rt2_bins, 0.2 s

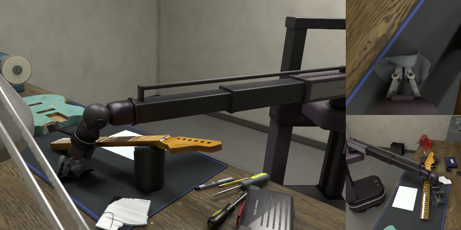R 494 -1097 18, -5 -49 -87, -100 9 1, 3. Camera 1304 -842 484, -94 6 -34, 5 100 3

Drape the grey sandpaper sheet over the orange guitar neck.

0 128 128 129 128 128 128 239
